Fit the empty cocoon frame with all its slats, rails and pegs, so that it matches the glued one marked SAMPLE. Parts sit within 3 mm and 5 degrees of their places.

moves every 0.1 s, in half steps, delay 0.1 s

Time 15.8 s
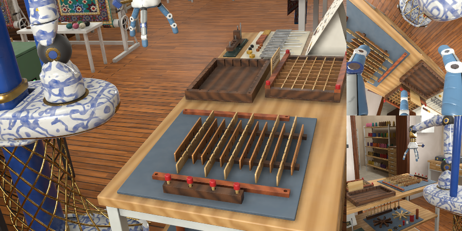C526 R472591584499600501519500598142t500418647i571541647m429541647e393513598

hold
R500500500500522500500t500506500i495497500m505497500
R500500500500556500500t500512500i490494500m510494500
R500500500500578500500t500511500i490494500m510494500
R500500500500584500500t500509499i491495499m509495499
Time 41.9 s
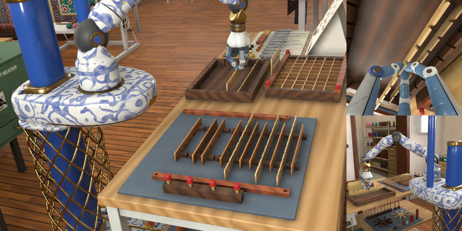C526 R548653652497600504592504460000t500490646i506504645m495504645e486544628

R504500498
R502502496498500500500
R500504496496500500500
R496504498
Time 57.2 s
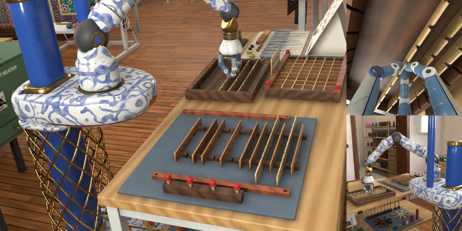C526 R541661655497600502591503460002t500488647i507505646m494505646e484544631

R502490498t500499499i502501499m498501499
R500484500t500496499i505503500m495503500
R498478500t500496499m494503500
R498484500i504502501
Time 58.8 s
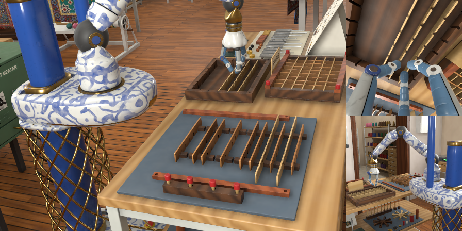C526 R542647631498600502591503460016t500484647i514508646m486508646e481532617

R508498383
R506500383498500500500
R506500383
R506500385
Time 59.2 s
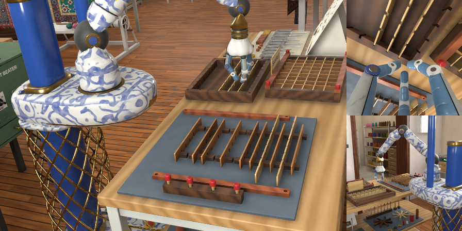C526 R544647606498600502591503460016t500484647i514508646m486508646e483530605

R508498383e510504453
R508500383498500498500
R506500383
R506500383
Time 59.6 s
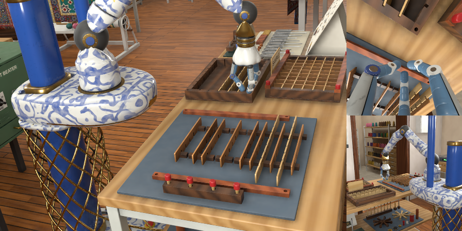C526 R545647579499600501592502460016t500484647i514508646m486508646e486531592

R506498383
R508498385
R506500385
R506500383498500498500
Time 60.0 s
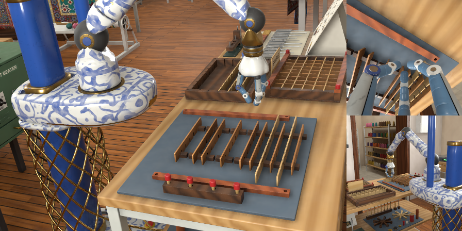C526 R547647554499600501592502460016t500484647i514508646m486508646e488535579

R506500383
R506502385
R507510395
R506516409498498498500
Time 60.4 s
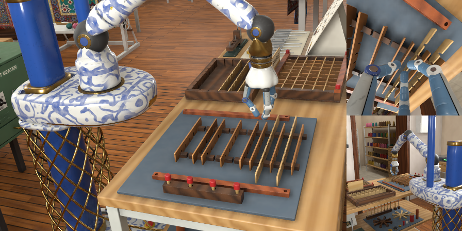C526 R548647533499600501592501460016t500484647i514508646m486508646e489541569

R504528435
R501534460
R500526482
hold
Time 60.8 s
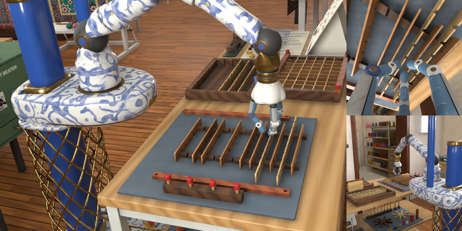C526 R549653518499600500592501461016t500484647i514508646m486508646e491550560

R500500500
hold
R500502500
R500514500
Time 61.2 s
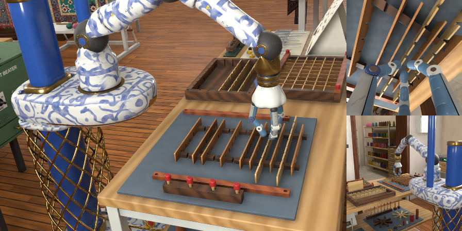C526 R549654518500600500592500461016t500484647i514508646m486508646e491550560

R500528502
R502532500
R500528500
R500516500
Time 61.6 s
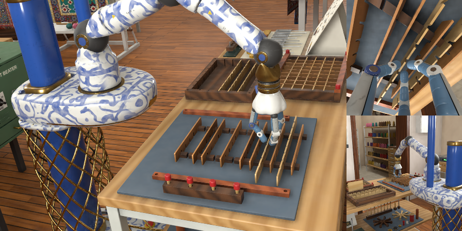C526 R549660518500600500592500461016t500484647i514508646m486508646e493554559

hold
hold
R500500500t500503500i498499500m502499500
Rt500505500i496498500m504498500
Rt500505500
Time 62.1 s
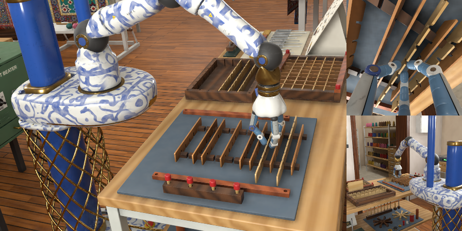C526 R549661518500600500592500461014t500485647i513507646m487508646e493554559

Rt500505500i496498500m504497500
Rt500501500i496497500m504497500
Ri500499500m504497500
Rm505497500
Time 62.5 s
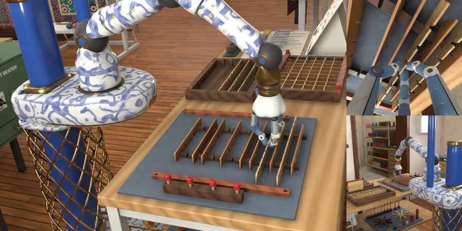C526 R549660518500600500592500461006t500488647i509506647m492505647e493554559

Rt500500499m505497499
Rt500508497i491495496m507495495
Rt500514493i484491490m513491489
Rt500518490i479488486m518488485
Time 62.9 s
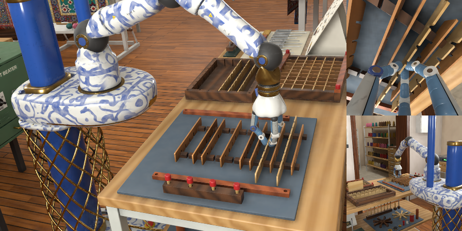C526 R549661518500600500592500461001t500489647i507504646m495504646e493554559

hold
Rm517489487
Rt500516491
hold
R500496500
R500478500
R500456502
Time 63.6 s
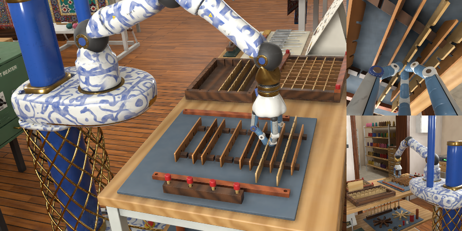C526 R549660518500600500592500461000t500489646i506504645m495504645e493554559

R499434510
R494426525
R493438553
R489460581
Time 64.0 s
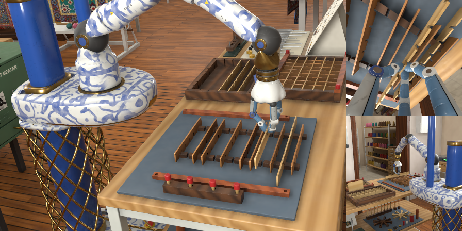C526 R549647521500600500592500461000t500490646i506504645m495504645e489543564

R489478601500502500500
R487490609
R486496612
R486500612
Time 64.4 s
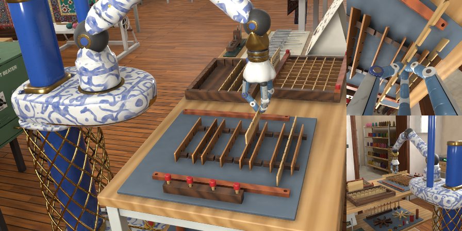C526 R547643540501600499592499460000t500490646i506504645m495504645e486535573

R486500614
R488500611
R488500611e487482559
R486500612e487484557
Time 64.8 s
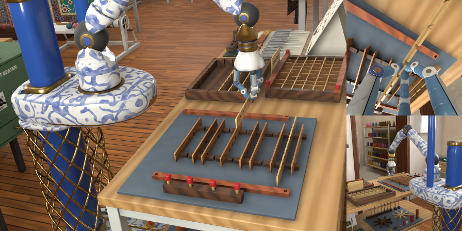C526 R544642563501600499592499460000t500490646i506504645m495504645e483528586

R486500614e485486554
R488500611502500500500e486490551
R488500611
R488498611
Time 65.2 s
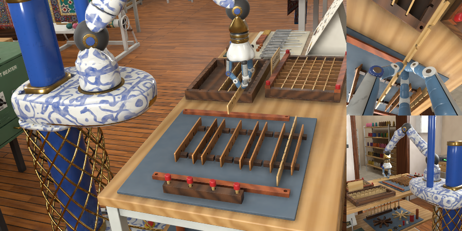C526 R541643590501600499591499459000t500490646i506504645m495504645e479525600

R486500612
R486500612
R486500614
R486498614
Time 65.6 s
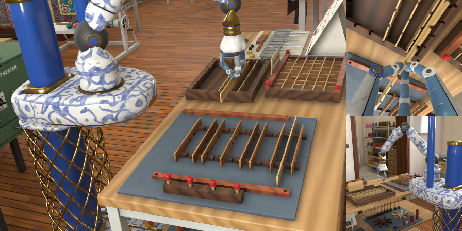C526 R538643613500600499591499460000t500489646i506504645m495504645e476525611

R488498611
R487500609
R486502612502500500500
R485506610
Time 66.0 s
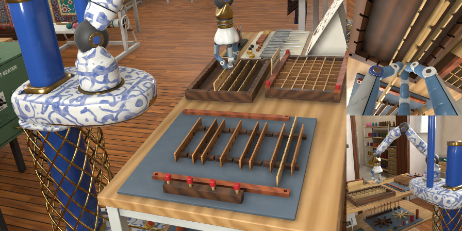C526 R535643637500600499591499460000t500489646i506504645m495504645e474527622

R488512597
R491520579
R493532555
R497540532
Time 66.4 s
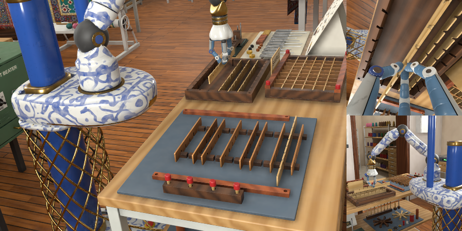C526 R533646656500600499591500459000t500489646i506504645m495504645e474532631

R499528514
hold
R498500498
hold
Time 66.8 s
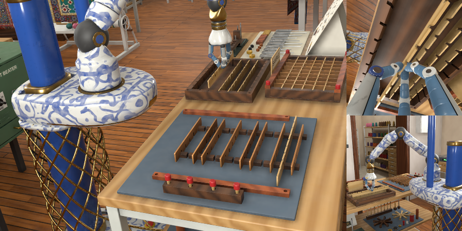C526 R532651659500600500591500460000t500489646i506504645m495504645e475535632

hold
R500500500502500502500
R500502500504500504500
R500504500505500506500
